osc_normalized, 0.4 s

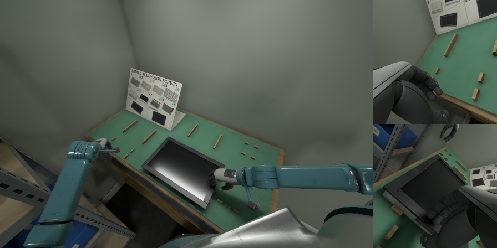R 284 -225 56, 3 3 -100, 75 66 4, 29, tips 15 26 124, 24 71 126, 6 69 126. L 560 229 92, 5 1 -100, -98 -17 -5, 28, tips 15 -25 124, 24 -68 125, 7 -68 126. Base. Head -17 45. Camera 111 -24 663, 67 -21 -71, -29 -96 0

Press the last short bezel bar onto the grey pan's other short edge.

[0.023, -0.002, 0.134, 0.000, 0.000, 0.000, -0.07, 0.004, -0.072, 0.001, -0.001, 0.047, -0.008, 0.000, 0.094, -0.012, 0.000, 0.000, 0.000, 0.000, 0.000, 0.000, 0.42, 0.000, 0.000, 0.000, 0.000, 0.000, 0.000, 0.000, 0.000, 0.000, 0.000, 0.000, 0.000, 0.000, 0.000]
